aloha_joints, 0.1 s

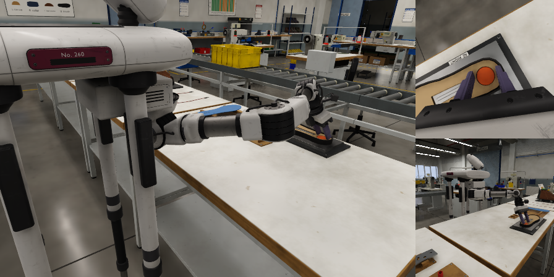R joints 62 101 -88 90 78 -70 -132, 880 -188 903, 50 -15 -85, -28 -96 0, 45. Torso joints 520. Base. Camera -129 -740 1320, 56 73 -39, 80 -60 2
[1.087, 1.770, -1.530, 1.576, 1.367, -1.225, -2.302, 0.41, 0.520, 0.000, 0.000, 0.000]

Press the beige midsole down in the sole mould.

[1.078, 1.788, -1.510, 1.576, 1.382, -1.249, -2.297, 0.41, 0.520, 0.000, 0.000, 0.000]
